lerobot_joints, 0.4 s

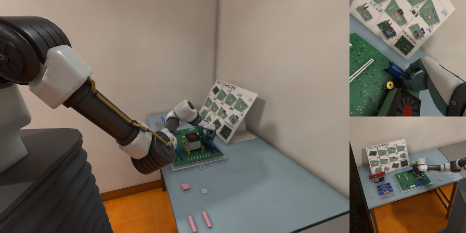R joints 9 32 79 -7 -75 70, 420 -562 58, -2 -7 -100, 32 -94 6, 1, tips 13 40 124, 23 55 125, 5 55 126, -10 43 56, -22 42 51. Torso joints 424. Base. Camera -283 -444 510, 91 5 -41, 3 -100 -6
{"j1.pos": 8.6, "j2.pos": 31.9, "j3.pos": 78.5, "j4.pos": -7.3, "j5.pos": -74.7, "j6.pos": 70.2, "grip.pos": 1, "thumb_x.pos": 12.9, "thumb_y.pos": 39.5, "thumb_z.pos": 124.0, "index_x.pos": 22.8, "index_y.pos": 55.3, "index_z.pos": 124.9, "middle_x.pos": 5.1, "middle_y.pos": 54.9, "middle_z.pos": 125.7, "ring_x.pos": -10.1, "ring_y.pos": 42.7, "ring_z.pos": 55.7, "little_x.pos": -22.0, "little_y.pos": 41.8, "little_z.pos": 50.6, "t1.pos": 424.2, "forward.pos": 0.0, "left.pos": 0.0, "turn_left.pos": 0.0}

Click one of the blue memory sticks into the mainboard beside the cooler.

{"j1.pos": 9.1, "j2.pos": 30.8, "j3.pos": 76.1, "j4.pos": -8.4, "j5.pos": -73.4, "j6.pos": 70.9, "grip.pos": 0, "thumb_x.pos": 13.2, "thumb_y.pos": 74.1, "thumb_z.pos": 105.3, "index_x.pos": 20.0, "index_y.pos": 38.9, "index_z.pos": 117.3, "middle_x.pos": 4.1, "middle_y.pos": 35.1, "middle_z.pos": 114.7, "ring_x.pos": -10.1, "ring_y.pos": 42.4, "ring_z.pos": 56.0, "little_x.pos": -21.6, "little_y.pos": 41.9, "little_z.pos": 51.3, "t1.pos": 424.0, "forward.pos": 0.0, "left.pos": 0.0, "turn_left.pos": 0.0}
